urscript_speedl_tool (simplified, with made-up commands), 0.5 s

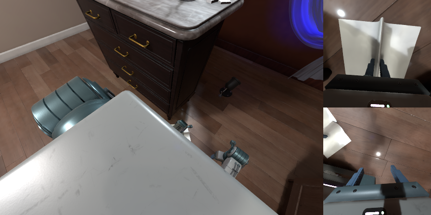R 375 798 72, 0 100 0, 93 0 -36, 79. L 152 999 311, -1 100 0, 10 0 -99, 15. Camera 1022, 0 86 51, 100 0 0

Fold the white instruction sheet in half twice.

right: speedl(in_tool([0.000, 0.000, 0.000, 0.00, 0.00, 0.00]), a=5)
right: rq_move(71)
left: speedl(in_tool([0.000, -0.001, -0.058, 0.00, 0.00, 0.00]), a=5)
left: rq_move(227)
